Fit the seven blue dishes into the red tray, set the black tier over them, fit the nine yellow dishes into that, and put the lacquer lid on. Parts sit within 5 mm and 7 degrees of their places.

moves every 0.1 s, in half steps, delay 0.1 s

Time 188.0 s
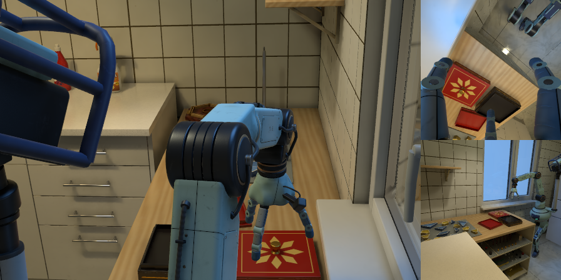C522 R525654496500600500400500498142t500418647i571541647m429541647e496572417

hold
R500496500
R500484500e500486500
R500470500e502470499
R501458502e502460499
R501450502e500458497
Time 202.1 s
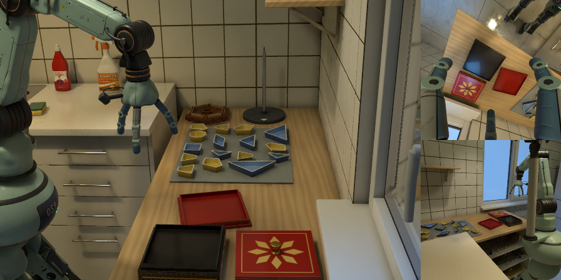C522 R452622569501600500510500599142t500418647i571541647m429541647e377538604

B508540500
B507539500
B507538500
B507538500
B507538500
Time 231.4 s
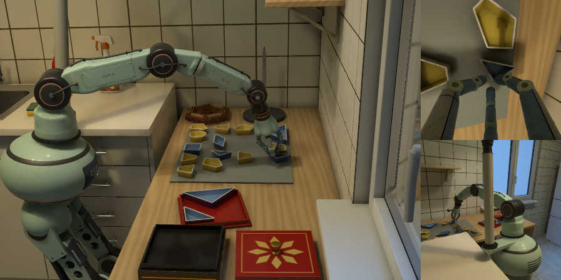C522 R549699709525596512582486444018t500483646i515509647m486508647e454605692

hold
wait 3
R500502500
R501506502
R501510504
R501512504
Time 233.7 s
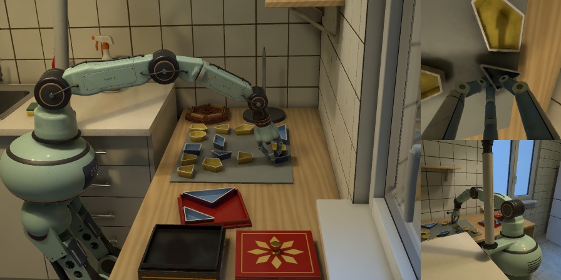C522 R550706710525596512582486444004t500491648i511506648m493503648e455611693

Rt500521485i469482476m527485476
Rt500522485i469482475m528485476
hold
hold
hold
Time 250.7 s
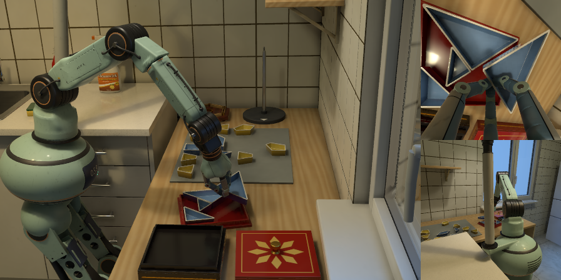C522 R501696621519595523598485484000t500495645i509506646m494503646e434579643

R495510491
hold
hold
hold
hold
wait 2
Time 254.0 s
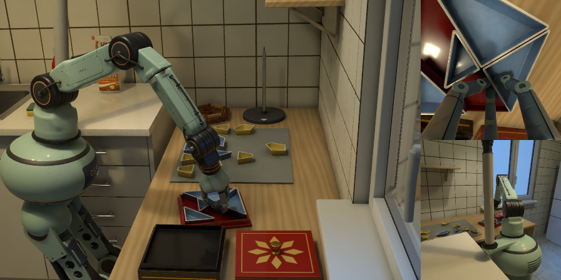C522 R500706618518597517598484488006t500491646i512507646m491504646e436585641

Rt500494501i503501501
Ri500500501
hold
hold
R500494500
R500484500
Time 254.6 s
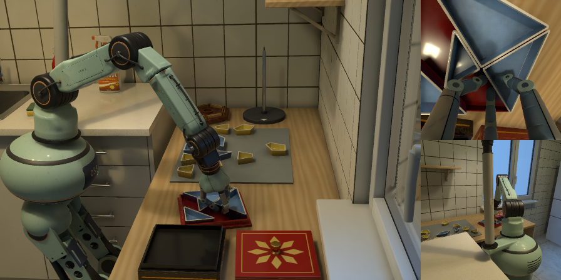C522 R500706618518597518598484488018t500484647i515509647m486508646e436585641

R500468500
R500456503
R495458516500498500500
R489468539498496501500
R481484576497490502500
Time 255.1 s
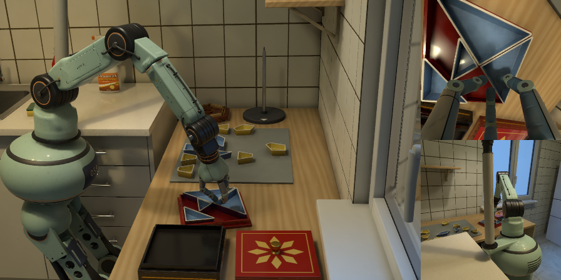C522 R499697621518597517598483489017t500484647i515509647m486508646e434579643

R471494609497486502500
R465498634497482502500
R462498646496480505500
R460500653496480505500
R460500653498478504500
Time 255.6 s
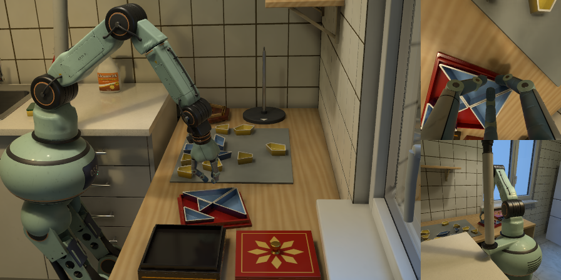C522 R490695654513598516599486505017t500484647i515509647m486508646e432567659

R460500650498478504500
R460500650498480504500
R460500650498480504500
R460500653500480503500
R461498652501480504500
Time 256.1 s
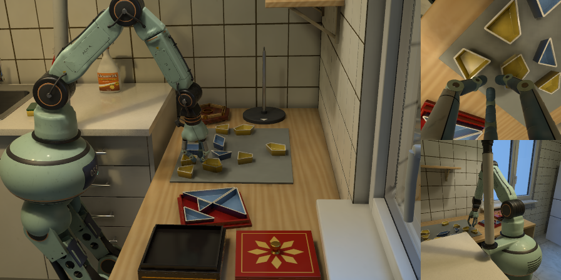C522 R479696695507599514596489524017t500484647i515509647m486508646e430560682

R460500648499480506500
R467508630500482503500
R475516601501486502500
R485518565502490503500
R493516533
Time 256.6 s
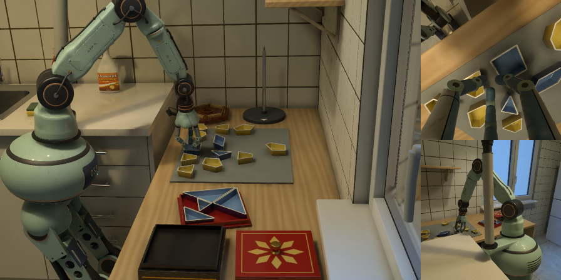C522 R470698729502599514592492539017t500484647i515509647m486508646e428560701

R499510511
hold
R500500500500500500500
R500500500
hold
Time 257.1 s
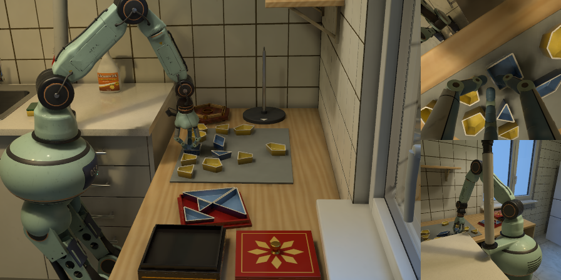C522 R470699732501599514591493540017t500484647i515509647m486508646e429562704

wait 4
R500502500
R500506500
R499510498
R499512498
R499510498
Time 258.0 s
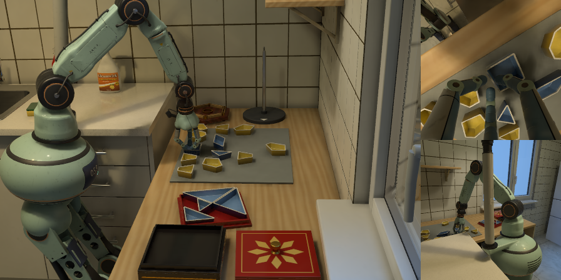C522 R470701732501599515591493540017t500484647i515509647m486508646e430563704

R500510500
R500512500
R500512500
R500510500t500505500i496497500m504498500
R500510500
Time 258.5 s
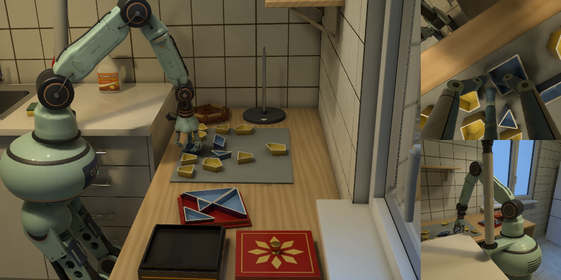C522 R470704732501599514591493540017t500484647i515509647m486508646e432565705

R500508500t500505500i496497500
R500504500t500505500i495497500m504498500
Rt500505500i499500500m504498500
Rt500505500
Rt500505499m504498500
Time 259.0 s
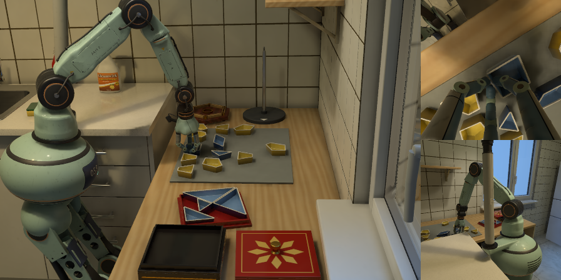C522 R469705732501599515591493540005t500491647i511506647m491505646e433566705

Rm504498500
Rt500502499i498498499m503498500
Rt500510494i487492492m511493492
Rt500519489i477486484m521488483
Rt500521486i475485481m523486480
Rt500516490i480488486m519489485
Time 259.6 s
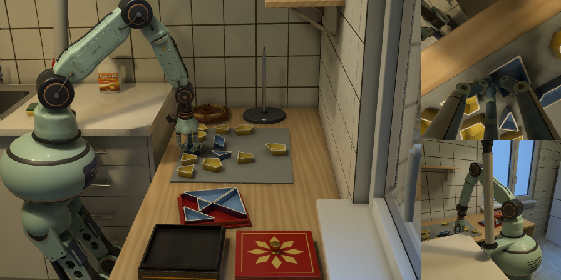C522 R470705732501599514591493540000t500495646i509506646m495504646e433566705

Rm518489486
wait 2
R500494500
R500486500
R500466500
R502450499
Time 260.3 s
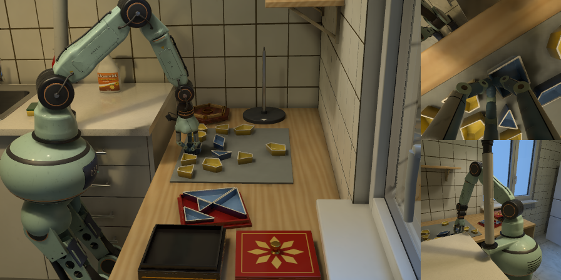C522 R469703732501599514591493540000t500495646i509506646m494504646e432565705

R503448490500498500500
R506456475500494500500t500517490i479487486m520488485
R513472445498488501500t500519488i477485483m522486482
R522488414498480501500t500521486i474484480m524485479
R530498388498474501500t500522485i473483479m526484478
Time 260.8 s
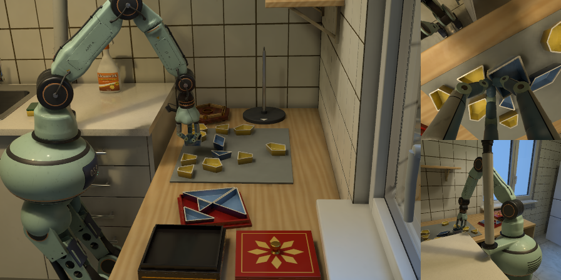C522 R471692723500599514588493546000t500495646i509506646m494504646e426558699

R533500373498470501500
R532500369498470501500
R532500366498470501500
R532502366498468501500
R532502366498468501500
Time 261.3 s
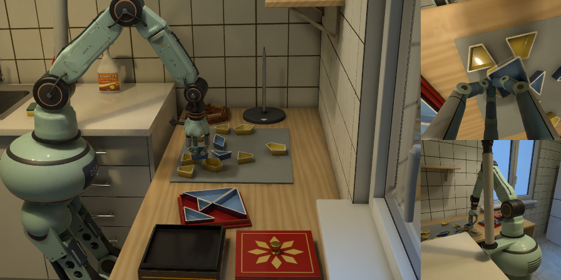C522 R480692688496599514572494569000t500495646i509506646m495504646e430560682

R534500367498470501500
R534500365498468501500
R534502367498468501500
R534502367498470501500
R534502367498470501500
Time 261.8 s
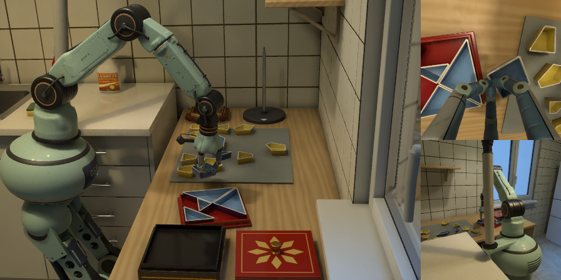C522 R489692652491599512549494587000t500495646i509506646m495504646e435568664

R534502367500468503500
R534502367501468502500
R532502371501470502500
R528512387501474502500
R522522412500480500500
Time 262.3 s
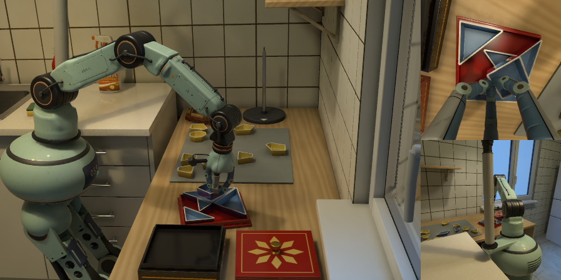C522 R497692616486598510522493597000t500495646i509506646m494504646e439585647

R515524445500488500500
R508518474499494498500
R504510492
R502504499
hold
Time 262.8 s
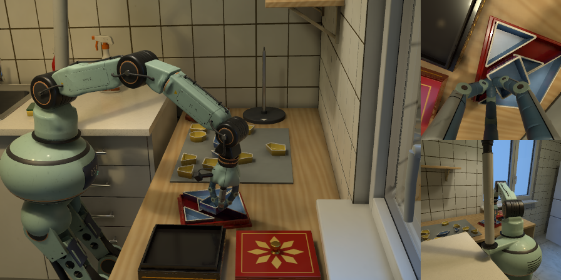C522 R500697605485598509514493599000t500495646i509506646m494504646e441599639

R500500500
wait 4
R500502500
R500506497503498500500
R500510497504496499500
R500510497502498499500
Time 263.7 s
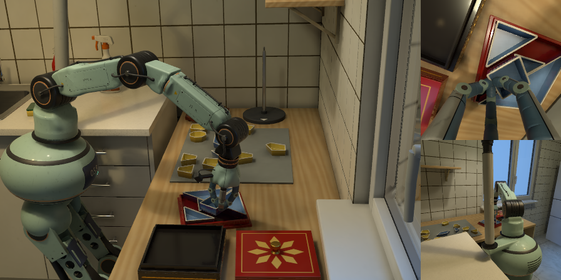C522 R500697605485598510513492599000t500495646i509506646m494504646e441599639

R500508500
R500510500
R500510500
R500510500
R498510501
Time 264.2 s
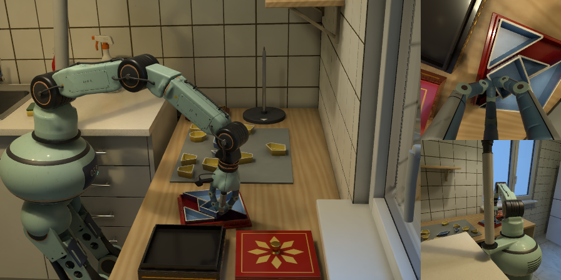C522 R500700605486598510512492599000t500495646i509506646m494504646e442601639

R500510500
R500510500
R500510500
R500510500
R500510500
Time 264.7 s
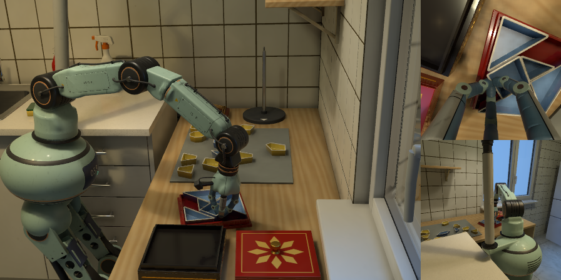C522 R500703605485598510512492599000t500495646i509506646m494504646e442603638

R500508500
hold
hold
hold
Rt500512493i486491491m514492490
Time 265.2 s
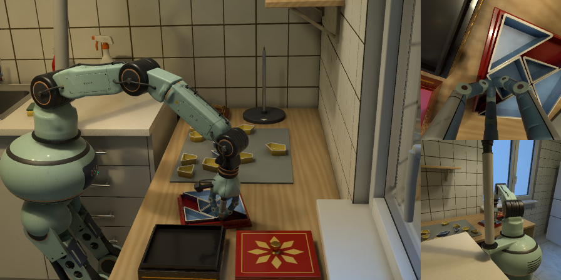C522 R500705605486598510512492599000t500495646i509506646m494504646e442604638

Rt500501500i499500500m501500500
Rt500498500i502501500m498501500
Rt500496500i503502500m497502500
Rt500491499i506503499m494503499
Rt500491500i507503499m494503500
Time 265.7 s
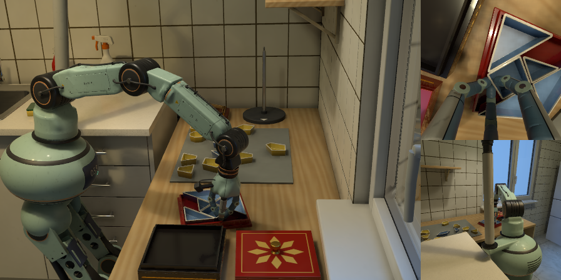C522 R500705605486598510512492599006t500492646i512508647m492505646e442604638

Ri504501500
Rt500494502i500499501m497502501
Rt500494502
Rt500493502
hold
Rt500492503
hold
R500498497t500492503
R500492497t500491503
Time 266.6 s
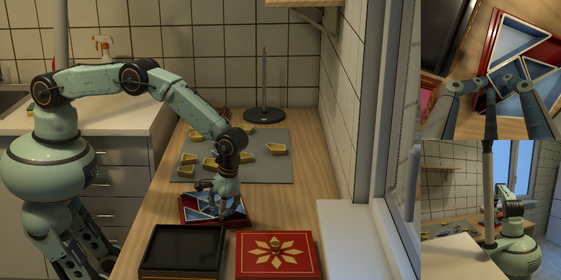C522 R500705605486598510512492599016t500486645i515509647m486508646e442604638

R500478497t500492503
R501462502t500501500
R501458517t500505499
R499470538497500500500
R501482573496502498500t500503499
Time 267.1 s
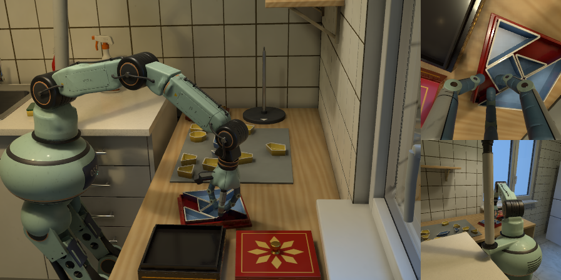C522 R500698606486598510512492599020t500480648i515509647m486509646e441599640

R502492613493504498500
R501496641493504498500
R500498657492504496500
R501500661492504496500
R500500662492504496500
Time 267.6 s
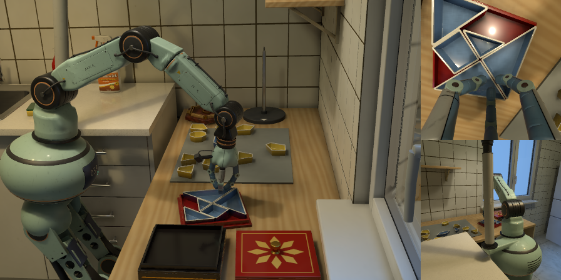C522 R500695637489599504515498599018t500483647i515509647m486509646e442581658

R501500661492504496500
R501498661492504496500
R501500661492504496500
R501500664492504496500
R501500661492504496500
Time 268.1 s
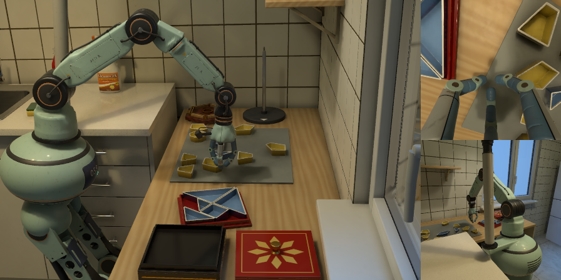C522 R501695681493600495519506598018t500483647i515509647m486509646e442574683

R502500658494504495500
R500506647494504495500
R501512626495504496500
R502516590498504497500
R501518550499502498500
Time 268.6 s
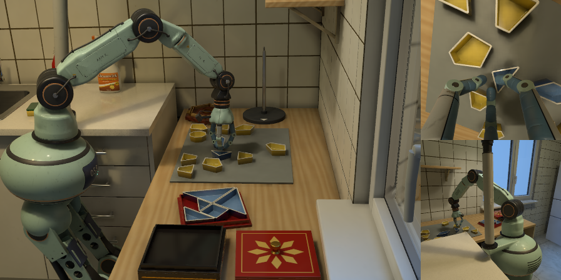C522 R501696721496599488523513596018t500483647i515509647m486509646e441579706

R499514521
R499508506
hold
hold
hold
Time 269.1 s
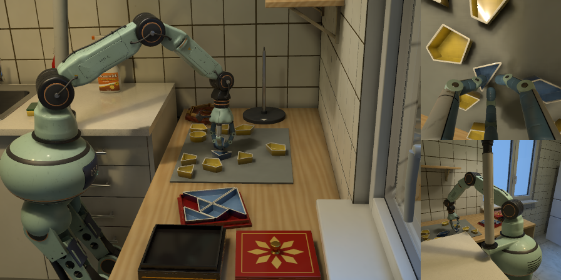C522 R501699728496599487524514596018t500483647i515509647m486509646e442583710

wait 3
R500502500
R500506500
R500510500
R500512500
R500512500
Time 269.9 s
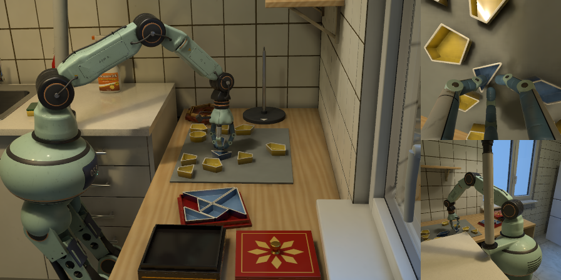C522 R501701728496599487524513596018t500483647i515509647m486509646e442583710

R500510500
R499510498
R499512498
R500512500t500505500i495497500m504497500
R500512500
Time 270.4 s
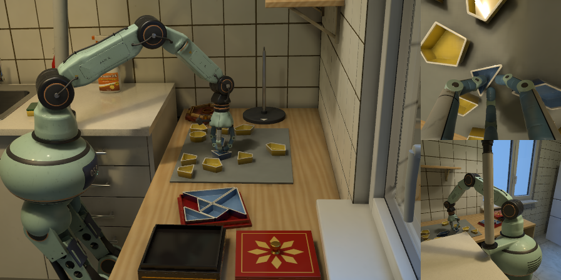C522 R501704728496599487524513596018t500483647i515509647m486509646e443585711

R500508500t500505500i495497500m504497500
R500504500t500505500i495497500m505497500
Rt500505500i495497500
Rt500500499i499499500m505497500
Rt500501499i497498499m504497499
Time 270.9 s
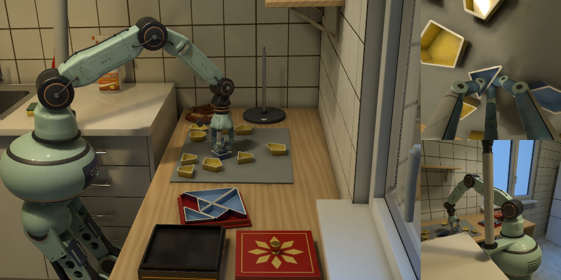C522 R501705728497599487524513596006t500489647i509506648m491506647e443586711

Rt500511494i487492491m512492492
Rt500520489i477486483m520488484
R500496500t500526484i473483476m526484476
R500490500t500524485i474483478m525484478
R500476500
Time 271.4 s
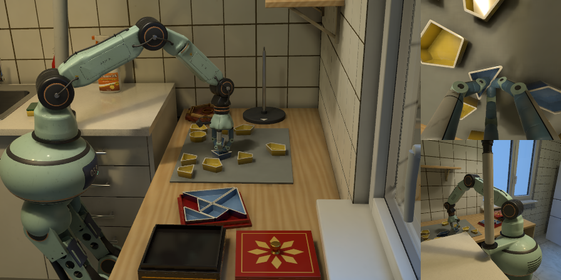C522 R501705728496599487524513596000t500491646i505504646m495504646e443586711

R500458500i474484477
R501448494500504500500
R501450484500510500500
R502462460500526497500m525484478
R505480428502544493500
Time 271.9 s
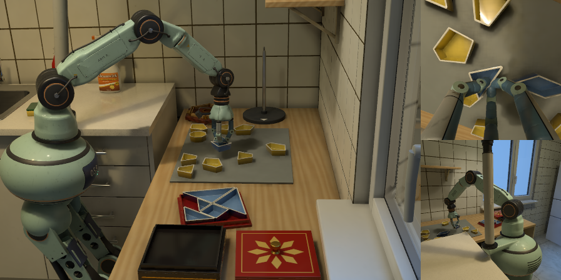C522 R501695727497599487528513595000t500491646i505504646m495504646e440579709

R507492398504562492500
R507498378505576494500
R506500368505582494500
R507500365504584495500
R505498367504582495500
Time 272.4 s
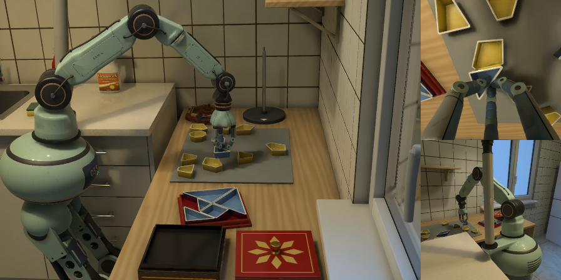C522 R503692699497600493578507563000t500491646i505504646m495504646e440573692

R507500365505584496500
R507500365505586496500
R507500365503584498500
R505500367504584499500
R507500365506584501500
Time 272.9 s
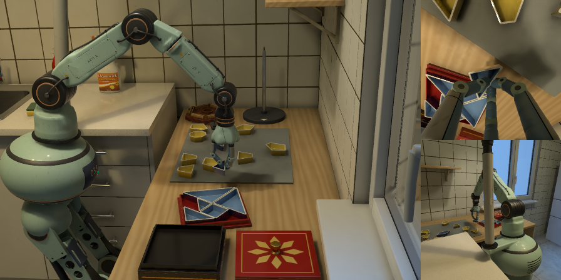C522 R504692663497600500599503488000t500491646i505504646m495504646e440574672

R507500363504584502500
R507500365504584502500
R506500368504582505500
R507502365505584506500
R505508377504576505500
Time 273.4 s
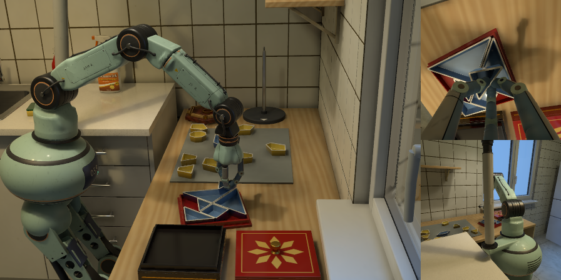C522 R506692626498600508561507421000t500491646i505504646m495504646e440583651

R506518397504564505500
R503522426502546503500
R502522460501526502500
R502514483498512501500
hold
